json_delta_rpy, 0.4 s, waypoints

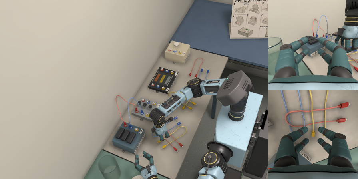R 434 41 64, -3 -4 -100, -83 56 0, 26, tips 19 -21 131, 19 21 131, -19 21 131, -19 -21 131. L 456 251 154, 77 -64 0, -64 -77 0, 26, tips 18 21 131, 19 -21 131, -19 -21 131, -19 21 131. Base. Camera -11 815 1615, 38 -51 -77, -88 -45 -13

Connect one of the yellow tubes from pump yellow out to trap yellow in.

{"right": {"position": {"x": 0.6, "y": 0.0, "z": -3.6}, "rotation": {"roll": 0.3, "pitch": -0.1, "yaw": 0.0}, "middle": {"middle_x": 0.0, "middle_y": 0.0, "middle_z": -0.1}, "ring": {"ring_x": 0.0, "ring_y": -0.1, "ring_z": 0.0}}, "left": {"position": {"x": -1.4, "y": 1.2, "z": -0.6}, "rotation": {"roll": 0.1, "pitch": 0.0, "yaw": -0.4}, "index": {"index_x": 0.0, "index_y": -0.1, "index_z": 0.0}, "middle": {"middle_x": 0.0, "middle_y": -0.3, "middle_z": -0.1}, "ring": {"ring_x": 0.0, "ring_y": 0.3, "ring_z": -0.1}}}
